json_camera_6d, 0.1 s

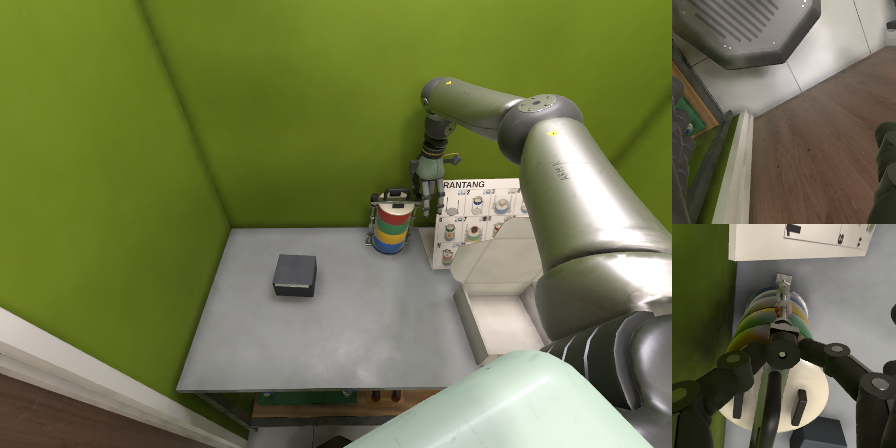R 260 -90 850, 0 70 72, 28 69 -67, 19, tips 0 -20 144, 23 78 145, 0 16 146, -23 81 144. L -225 589 521, 9 82 56, -52 52 -68, 126, tips 0 76 145, 23 -74 147, 0 -74 147, -23 -74 147. Base. Head -24 46. Camera 1599, 0 -70 -72
{"right": {"position": [0.260, -0.090, 0.850], "rotation": [0.960, -0.201, 0.195, 0.280, 0.690, -0.667], "gripper": 0.019, "thumb": [0.000, -0.020, 0.144], "index": [0.023, 0.078, 0.145], "middle": [0.000, 0.016, 0.146], "ring": [-0.023, 0.081, 0.144]}, "left": {"position": [-0.225, 0.589, 0.521], "rotation": [0.851, 0.229, -0.473, -0.518, 0.524, -0.676], "gripper": 0.126, "thumb": [0.000, 0.076, 0.145], "index": [0.023, -0.074, 0.147], "middle": [0.000, -0.074, 0.147], "ring": [-0.023, -0.074, 0.147]}, "base": [0.000, 0.000, 0.000], "head": [-0.422, 0.800]}

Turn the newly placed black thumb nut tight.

{"right": {"position": [0.262, -0.090, 0.849], "rotation": [0.984, -0.128, 0.124, 0.178, 0.706, -0.685], "gripper": 0.004, "thumb": [0.000, 0.000, 0.136], "index": [0.023, 0.078, 0.145], "middle": [0.000, -0.012, 0.132], "ring": [-0.023, 0.080, 0.145]}, "left": {"position": [-0.225, 0.589, 0.521], "rotation": [0.850, 0.229, -0.473, -0.518, 0.524, -0.676], "gripper": 0.126, "thumb": [0.000, 0.076, 0.145], "index": [0.023, -0.074, 0.147], "middle": [0.000, -0.074, 0.147], "ring": [-0.023, -0.074, 0.147]}, "base": [0.000, 0.000, 0.000], "head": [-0.420, 0.800]}
